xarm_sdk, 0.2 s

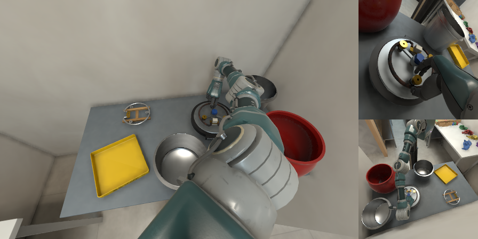R 307 -611 105, 0 0 -100, -38 92 0, 36, tips 14 23 125, 24 73 126, 6 74 125, -10 42 61, -22 41 55. Base. Head -48 56. Camera 99 -60 732, 37 -41 -83, -74 -67 0
arm.set_servo_cartesian([306.7, -611.1, 104.9, -179.7, 0.2, -157.4])
arm.set_gripper_position(317)
arm.move_thumb(13.5, 22.8, 124.5)
arm.move_index(23.7, 73.2, 125.8)
arm.move_middle(6.2, 74.0, 125.3)
arm.move_ring(-9.9, 41.5, 60.7)
arm.move_little(-22.1, 40.6, 55.4)
base.move(0.0, 0.0, 0.0)
head.move(-48.0, 55.9)

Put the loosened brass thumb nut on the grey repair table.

arm.set_servo_cartesian([307.5, -610.2, 105.0, -179.8, -0.1, -157.4])
arm.set_gripper_position(297)
arm.move_thumb(14.6, 22.8, 124.5)
arm.move_index(23.8, 70.9, 125.9)
arm.move_middle(6.7, 71.2, 125.3)
arm.move_ring(-9.9, 41.5, 62.5)
arm.move_little(-22.0, 40.7, 56.7)
